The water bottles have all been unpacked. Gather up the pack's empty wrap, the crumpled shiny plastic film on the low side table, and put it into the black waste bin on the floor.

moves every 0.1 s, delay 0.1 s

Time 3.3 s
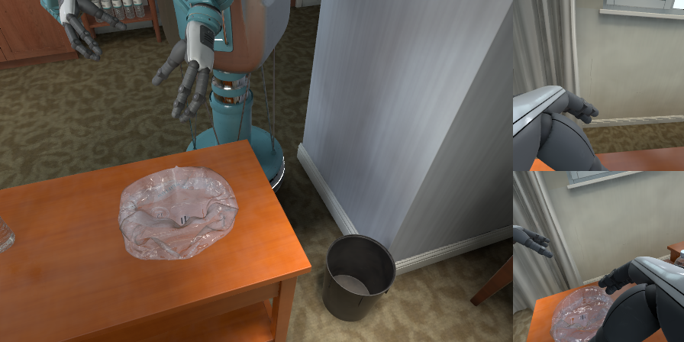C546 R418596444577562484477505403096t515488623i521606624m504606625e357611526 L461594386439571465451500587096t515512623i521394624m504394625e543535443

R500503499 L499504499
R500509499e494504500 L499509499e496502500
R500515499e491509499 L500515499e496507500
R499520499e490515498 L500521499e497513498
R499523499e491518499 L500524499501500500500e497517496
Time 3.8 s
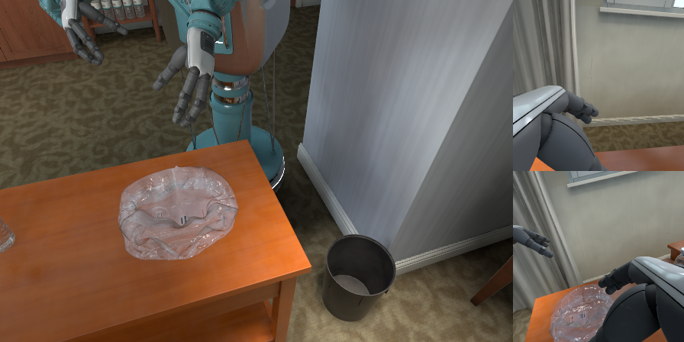C546 R418600444577562485477505403096t515488623i521606624m504606625e355613526 L461598386439571465451500587096t515512623i521394624m504394625e541537443

R500527500e492521500 L500528500e496519494
R499525500e493521499 L500525500e497519494
R499522500501500499500e494521497 L499522500e499519495
R500521500e494520495 L500520499e500519495
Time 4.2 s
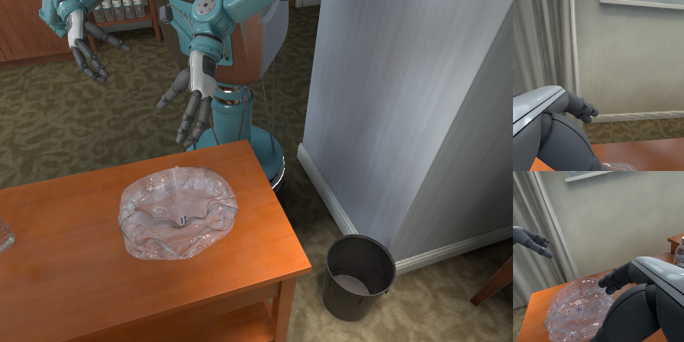C546 R418611444577562484476505403096t515488623i521606624m504606625e352621526 L461610386439572466451499587096t515512623i521394624m504394625e540544440

R500522500e494521495 L500522500e500520495
R500522499e494522495 L500522500e500521494
R500522500e494522495 L500522500e500521494
R500521500e494521494 L500521499e500521494
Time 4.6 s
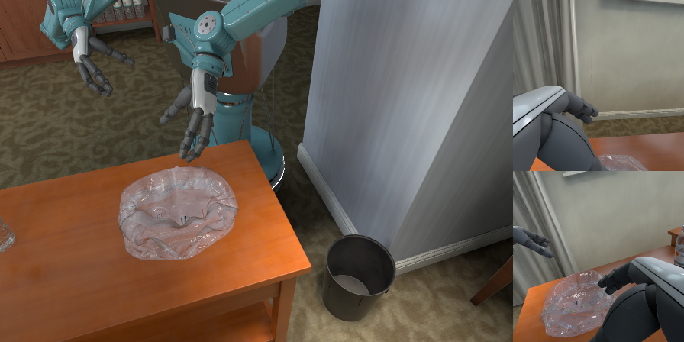C546 R418620444578561485476506403096t515488623i521606624m504606625e349631524 L461619386439572466451499587096t515512623i521394624m504394625e540553438

R500521500e494522494 L500521500e500521494
R500522500e494522494 L500522500e500521494
R500522500e494523494 L500522500e500522494
R500521500e494523493 L500521500e501522494
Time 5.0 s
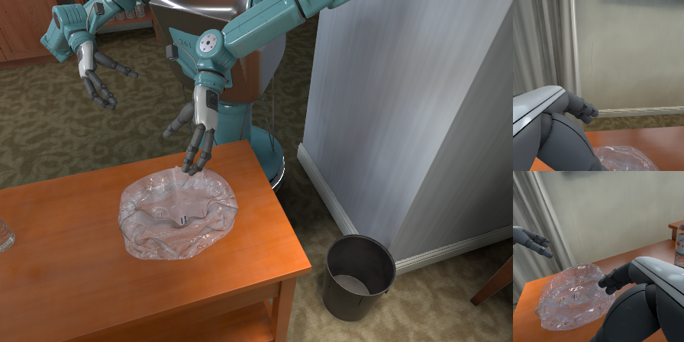C546 R418629444578561485476506403096t515488623i521606624m504606625e347640522 L461628386439572466451499587096t515512623i521394624m504394625e540562436

R500522500e494523494 L500522500e501523493
R500522500e494523494 L500522500e501523493
R500521500e495523493 L500521500e501522494
R501520501e495522493 L500521501e501521494
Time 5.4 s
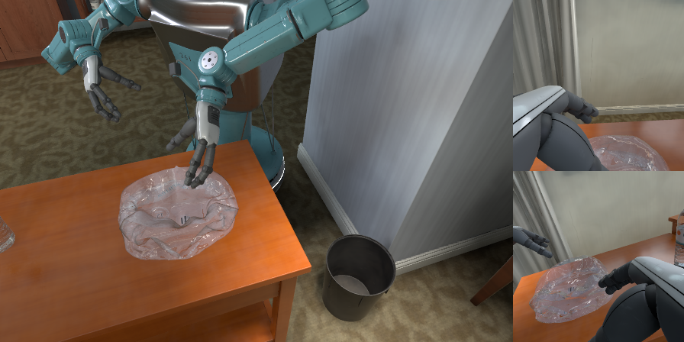C546 R418639443578561485476506403096t515488623i521606624m504606625e344650519 L461637386439572466451499587096t515512623i521394624m504394625e541572433

R501519501e494521493 L500519501e501521495
R500519501e494520492 L500518501e501520495
R500516500e494519491 L501515500e503520497
R500511501499500501500e494515491 L501511501e503516498
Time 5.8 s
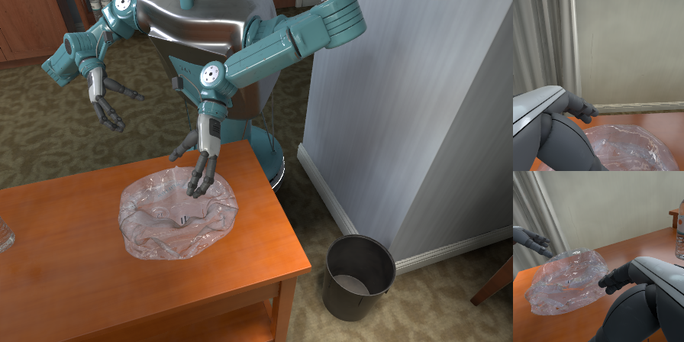C546 R418647444578561485476506403096t515488623i521606624m504606625e342659516 L461646386439572466451499587096t515512623i521394624m504394625e542580431

R501505501e496508494 L500505501499500500500e501508500
Re498502498 L500501501
hold
hold
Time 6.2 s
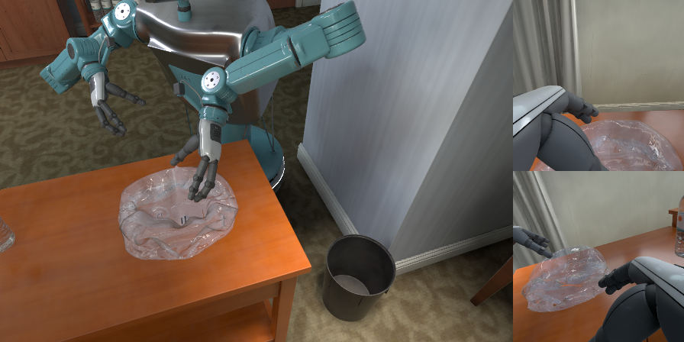C546 R418650444577562484476505403096t515488623i521606624m504606625e340663513 L461648386439571465451500587096t515512623i521394624m504394625e543584431

hold
R500501500
hold
Lt500503499i500496498m500499499
Lt499510495i500488494m500492496
Lt499517490i500479487m500484490
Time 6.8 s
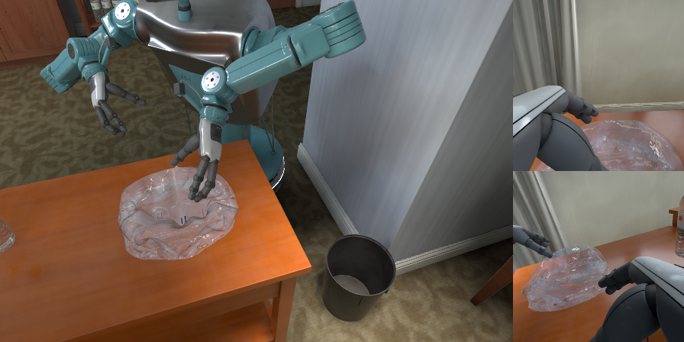C546 R418650444577562484476505403096t515488623i521606624m504606625e340663513 L461648386439571465451500587096t515513623i521394624m504394625e542584431

Lt501519486i500479484m500483488
Lt502514488i500485487m500485488
Lt501508493i500493492m500490492
Lt498503497i500497496
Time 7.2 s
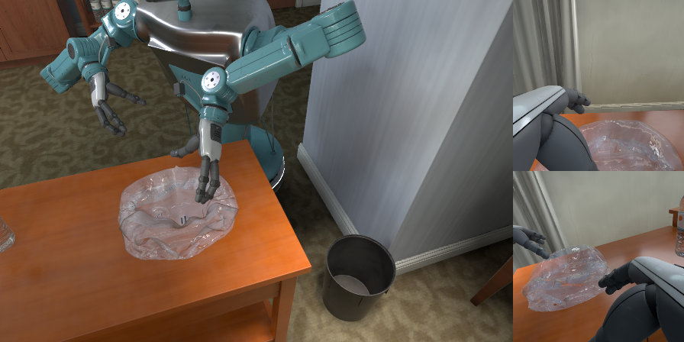C546 R418650444577562484476505403096t515488623i521606624m504606625e340663513 L461648386439571465451500587096t516533610i521373611m504375612e542584431

Lt499501498
L500502500t500501499
L497514500
L493530499
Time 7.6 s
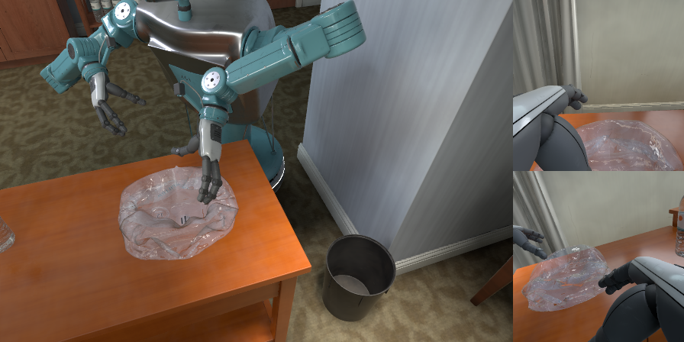C546 R418650444577562484476505403096t515488623i521606624m504606625e340663513 L461648386439571465451500587096t515536606i521371607m504370608e542585431

L492543499
L494550499e481533473
L497546500e489537476
L499537500
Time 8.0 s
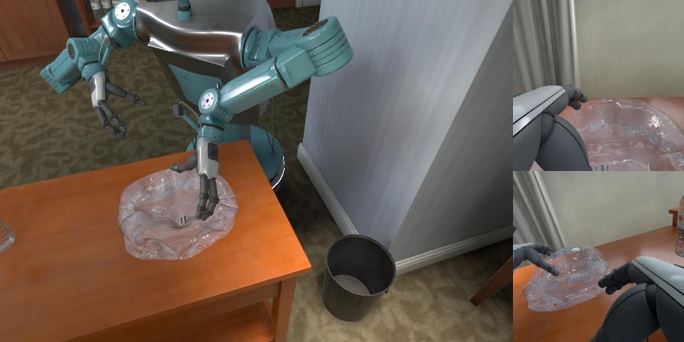C546 R418650444577562484476505403096t515488623i521606624m504606625e340663513 L458664386439572465451500587096t515537606i521370607m504370608e535593422

L499524500
L499518500
L500510500
hold
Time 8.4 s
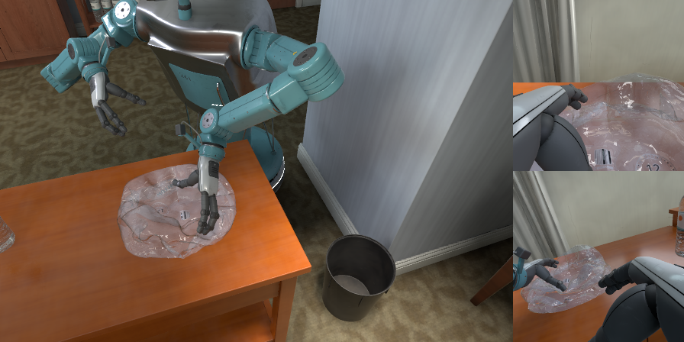C546 R418650444577562484476505403096t515488623i521606624m504606625e341662514 L458677386439571465451500587096t515537606i521370607m504369608e531601416

hold
hold
Lt490496504i502507507m500507508
Lt484484511i501507507m500510509
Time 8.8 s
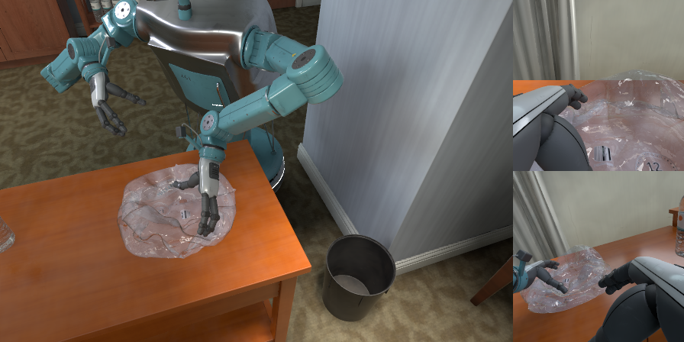C546 R418650444577562484476505403096t515488623i521606624m504606625e341662514 L458677386439571465451500587096t515537606i521370607m504370608e531602416

Lt486473514i501516509m500516508
Li501521509m499517507
Lt498480506i504510507m498514507
Lt501486503i503522505m499521503
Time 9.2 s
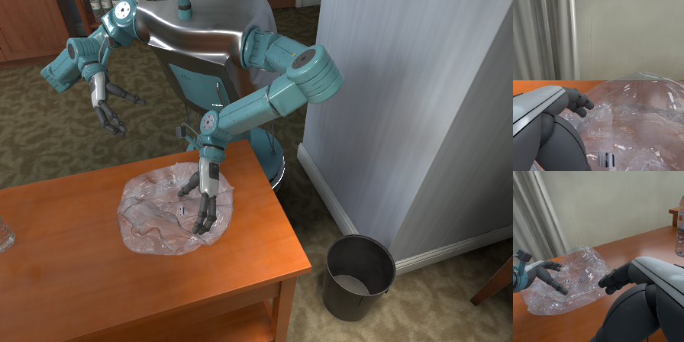C546 R418650444577562484476505403096t515488623i521606624m504606625e341662514 L458677386439571465451500587096t500514620i523388618m504386619e531602416

Li501522504m500522501
Li499522503m500521500
Lt499500499i498519500m500517500
Lt500497499i498519499m500516500
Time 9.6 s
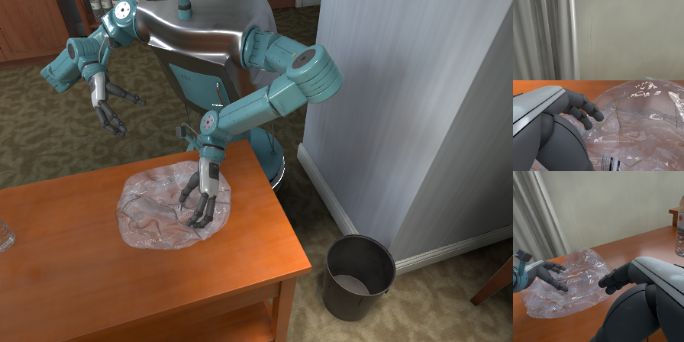C546 R418650444577562484476505403096t515488623i521606624m504606625e341662514 L458677386439571465451500587073t501500623i525412624m503411622e531602416

Li498518498m501515499
Lt500498500i498516498m501515499
Li498515498m501515498
Lt501495501i499510501m500507503
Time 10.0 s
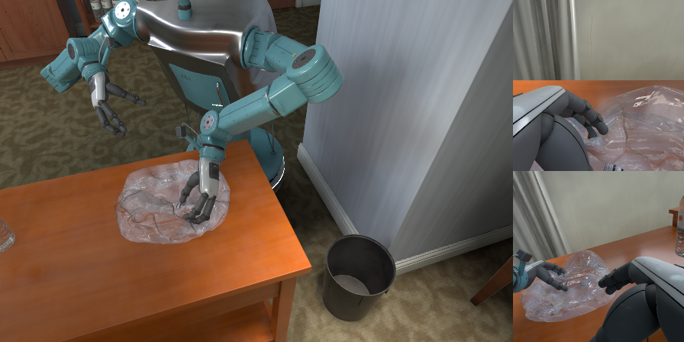C546 R418650444577562484476505403096t515488623i521606624m504606625e341662514 L458677386439571465451500587049t501498622i522435623m504431622e531602416

Lt505479500i499518491m500513498
Lt505471502i499518491m501518490
Lt505472500i498513492m501518489
Lt505474498i498506496m501512491
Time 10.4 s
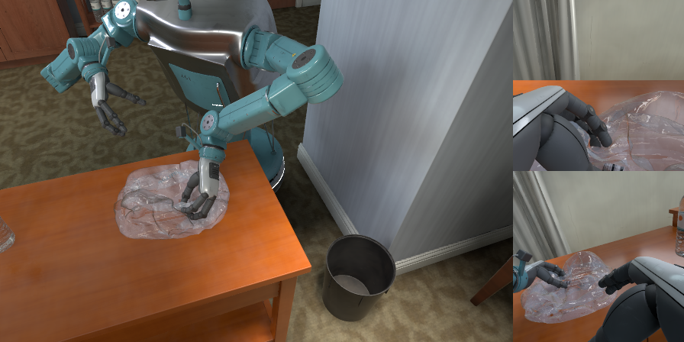C546 R418650444577562484476505403096t515488623i521606624m504606625e341662514 L458677386439571465451500587014t504481624i522456616m505448619e531602416

Lt504479496
hold
Lt504484496
hold
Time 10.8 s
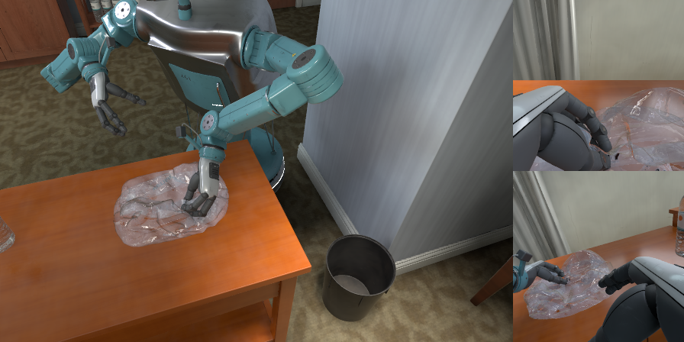C546 R418650444577562484476505403096t515488623i521606624m504606625e341662514 L458677386439571465451500587000t506467624i520460614m504454614e531602416

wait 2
L501492499498500499500e505501500
L503481498496499498500e510498504
L508467496494499496500e515491509
L512456494491499494500
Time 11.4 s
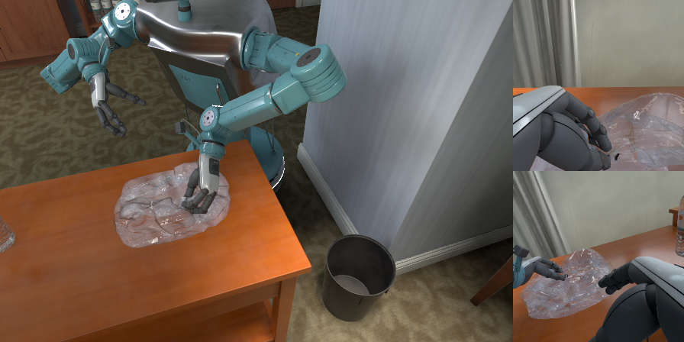C546 R418650444577562484476505403096t515488623i521606624m504606625e340663513 L459672385441571462450504587000t506467624i520460614m504454614e533602417

L519453491491497493500
L524459488492496493500
L524467488494496494500e522486519
L521475491496497496500e517489517
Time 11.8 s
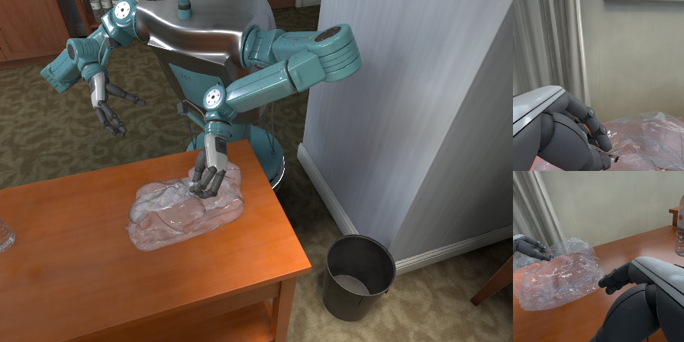C546 R418650444577562484476505403096t515488623i521606624m504606625e341662514 L468654381450571452448520583000t506467624i520460614m504454614e541594424

L512487494498498498500e510494510
L505495498499499499500e503498503
hold
hold
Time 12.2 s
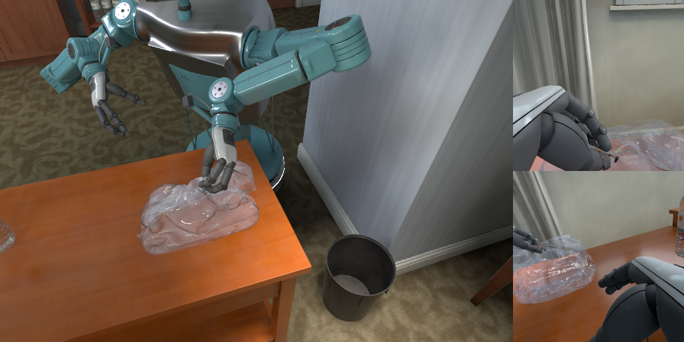C546 R418650444577562484476505403096t515488623i521606624m504606625e340663514 L472649379453572449447523581000t506467624i520460614m504454614e546591429

hold
hold
hold
hold
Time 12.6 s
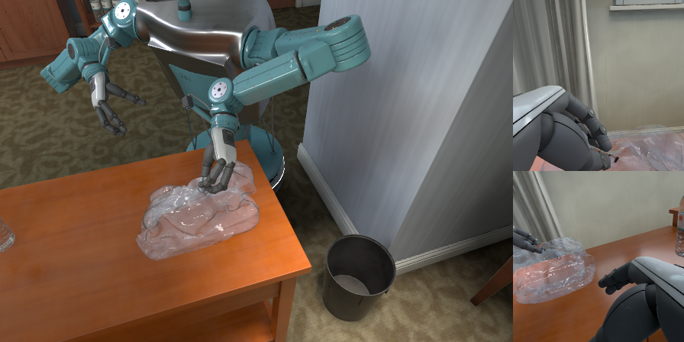C546 R418650444577562484476505403096t515488623i521606624m504606625e340663514 L472649379453572449447524581000t506467624i520460614m504454614e546591428

hold
hold
L509497500496497499500
L520494499492494498500
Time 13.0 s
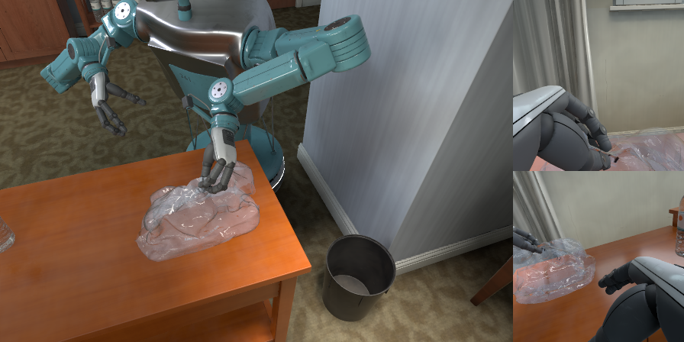C546 R418650444577562484476505403096t515488623i521606624m504606625e340663514 L472649379453572448446524581000t506467624i520460614m504454614e546591428

L532489494491491496500
L540484488491490495500
L544480482492490494500
L545479477494491494500
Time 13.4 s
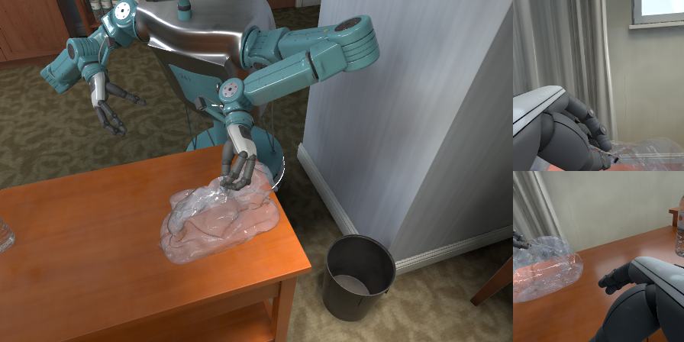C546 R418650444577562484476505403096t515488623i521606624m504606625e340663514 L487643375465566434439537570000t506467624i520460614m504454614e552593432

L544479475497491494500
L544480474499491494500e526517518
L545481474501492494500
L546484474503492494500
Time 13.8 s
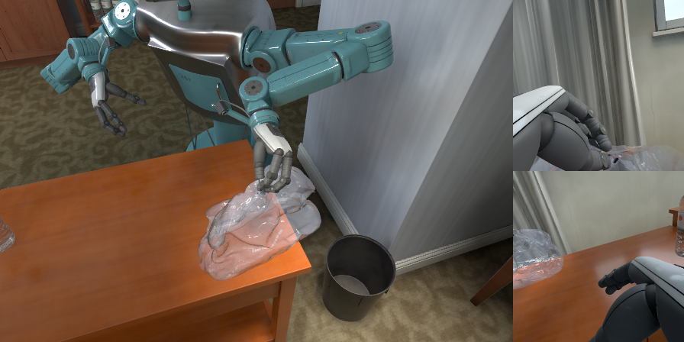C546 R418650444577562484476505403096t515488623i521606624m504606625e340663514 L507634364480567428435545561000t506467624i520460614m504454614e564599440

L547487475505492493500
L549492476506492493500
L551499479508493493500
L551506483510493493500
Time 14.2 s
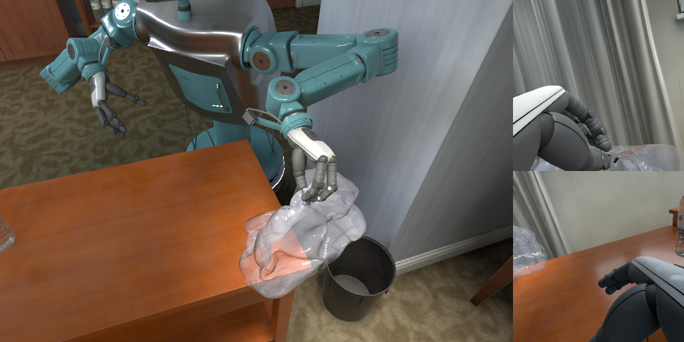C546 R418650444577562484476505403096t515488623i521606624m504606625e340663513 L528630354494573432432547557000t506467624i520460614m504454614e571605446

L549515489512493492500
L547523495514493492500
L543531501515494493500
L539536506515495494500
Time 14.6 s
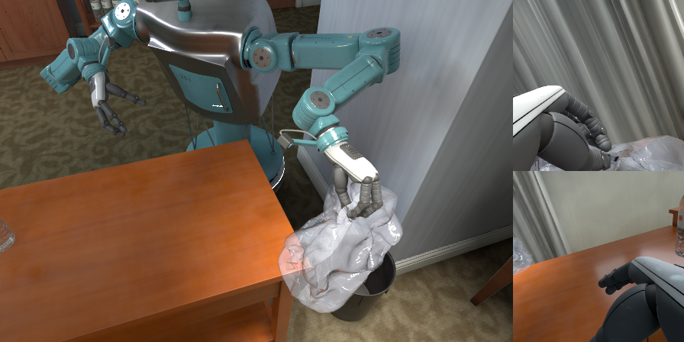C546 R418650444577562484476505403096t515488623i521606624m504606625e340663513 L549638351508585448432543559000t506467624i520460614m504454614e573606449

L534541510514497495500
L530543513514497496500
L526545516514497496500
L523547518514498496500
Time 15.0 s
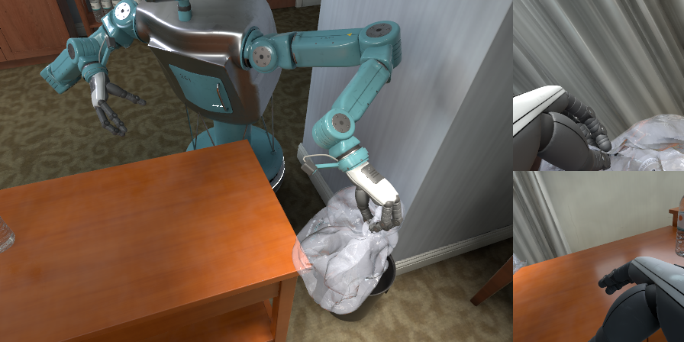C546 R418650444577562484476505403096t515488623i521606624m504606625e340663513 L563656357515593467431534564000t506467624i520460614m504454614e574604451

L520548519514499496500
L517548520513499497500
L515549521512500497500
L514549522512500498500
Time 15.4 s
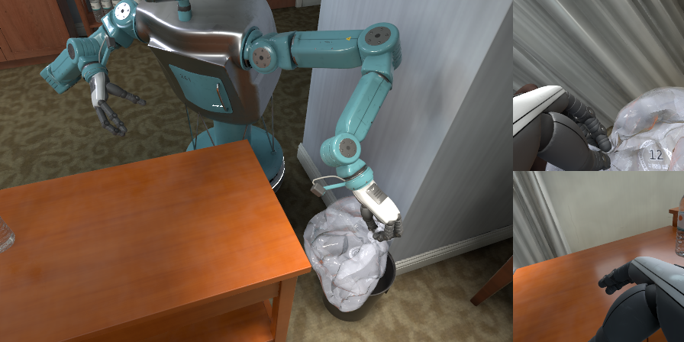C546 R418650444577562484476505403096t515488623i521606624m504606625e340663513 L571676366520597486432524569000t506467624i520460614m504454614e574605450

L512549522512501498500
L510549523512501498500
L509550523511501498500
L508549522510501498500
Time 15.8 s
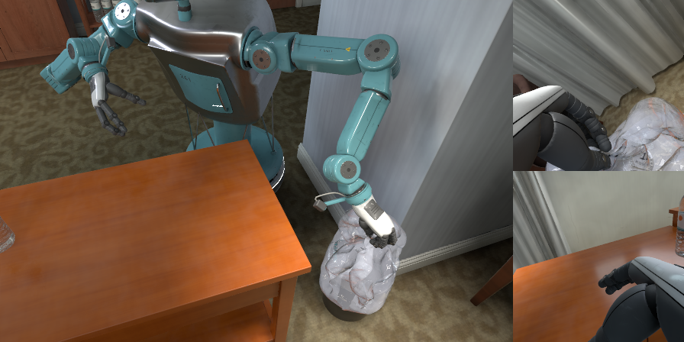C546 R418650444577562484476505403096t515488623i521606624m504606625e340663513 L576697376523597503433514573000t506467624i520460614m504454614e574611448

L507544520509502499500
L505537517508502499500
L504528513506501499500
L502520509504501500500
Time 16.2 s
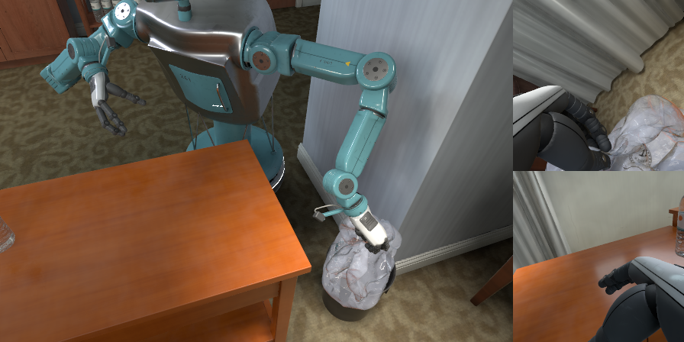C546 R418650444577562484476505403096t515488623i521606624m504606625e340663513 L579715384525596514435506576000t506467624i520460614m504454614e575621446

L501510505
L500503502501500500500
hold
hold
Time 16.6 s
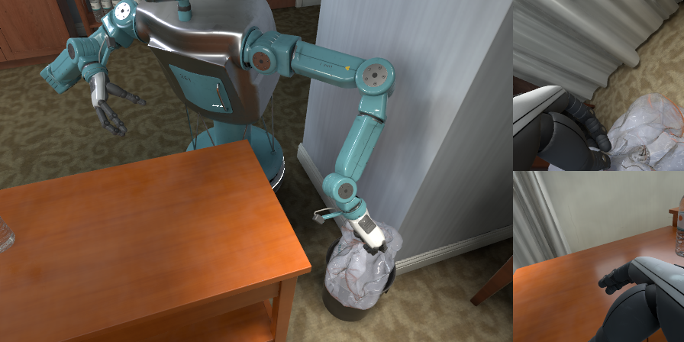C546 R418650444577562484476505403096t515488623i521606624m504606625e340663513 L579719386525595517435503576000t506467624i520460614m504454614e575624446

hold
hold
hold
hold
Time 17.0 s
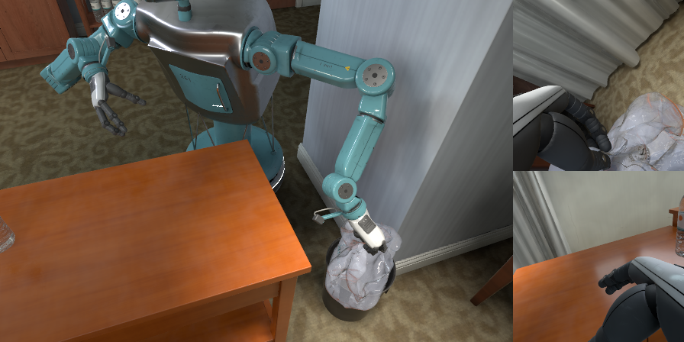C546 R418650444577562484476505403096t515488623i521606624m504606625e340663513 L579719386525595517435503576000t506467624i520460614m504454614e575624446

hold
hold
hold
hold
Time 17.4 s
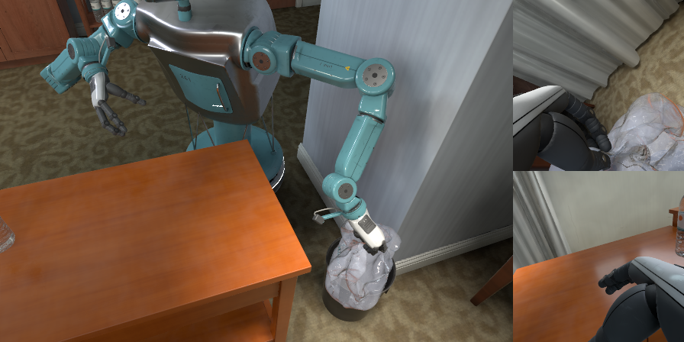C546 R418650444577562484476505403096t515488623i521606624m504606625e340663513 L579719386525595517435503576000t506467624i520460614m504454614e575624446

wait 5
L505504510502501501500
L511509520504501501500
L516512529506501502500
L517514533507502503500
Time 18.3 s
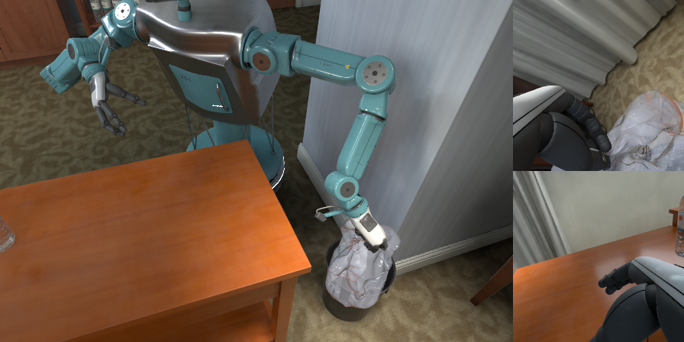C546 R418650444577562484476505403096t515488623i521606624m504606625e340663513 L581720390524595519436501577000t506467624i520460614m504454614e575622446

L518515534508502502500
L517517534508501502500
L515523529506501502500
L512529524504501502500
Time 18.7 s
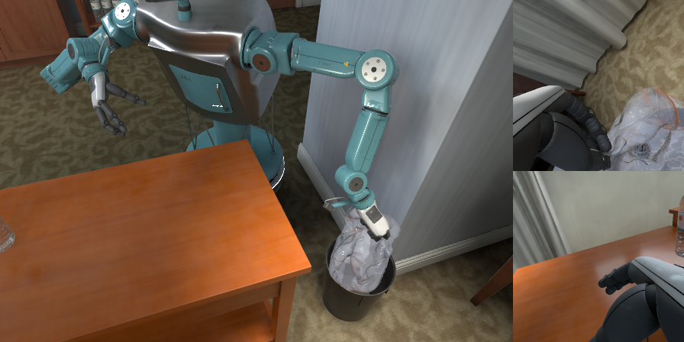C546 R418650444577562484476505403096t515488623i521606624m504606625e340663513 L588727405522593529438490578000t506467624i520460614m504454614e574617446

L508536518503500502500
L505540511502499502500
L502541506
L498541501500500502500
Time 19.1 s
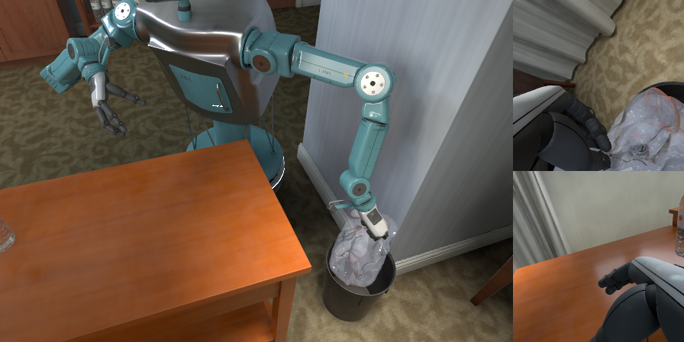C546 R418650444577562484476505403096t515488623i521606624m504606625e340663513 L592741413519592533438485577000t506467624i520460614m504454614e576627448

L492539494499500502500
L488538487499500502500
L486536484
L485536484499500501500e482542499
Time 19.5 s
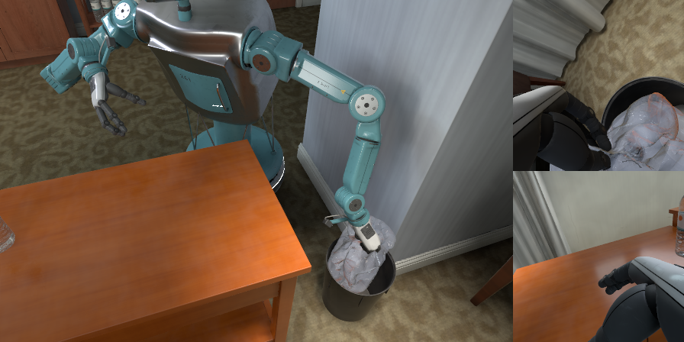C546 R418650444577562484476505403096t515488623i521606624m504606625e340663513 L589758411516593533439483577000t506467624i520460614m504454614e574646450

L486537488498501502500
L487539493
L490540502498502502500
L492539508498503502500
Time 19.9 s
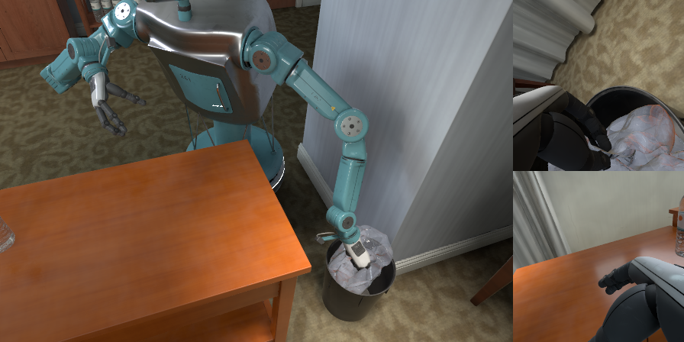C546 R418650444577562484476505403096t515488623i521606624m504606625e340663513 L583774406514594532439482578000t506467624i520460614m504454614e566664450

L494535511498503502500
L495531510498502502500
L496527509498502501500
L497523508499502501500
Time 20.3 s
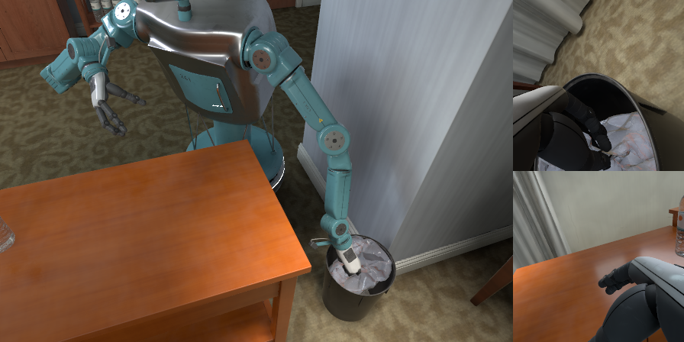C546 R418650444577562484476505403096t515488623i521606624m504606625e340663513 L580789410512595529443482580000t506467624i520460614m504454614e556677452

L497518506
L498513504499501500500
L499507502
hold
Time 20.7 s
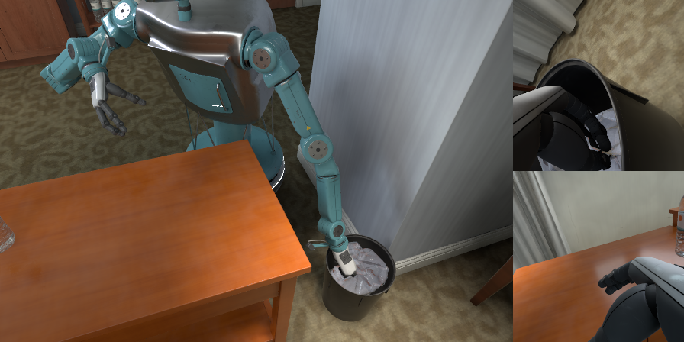C546 R418650444577562484476505403096t515488623i521606624m504606625e340663513 L579797412511595528445483582000t506467624i520460614m504454614e545685453

hold
hold
hold
hold
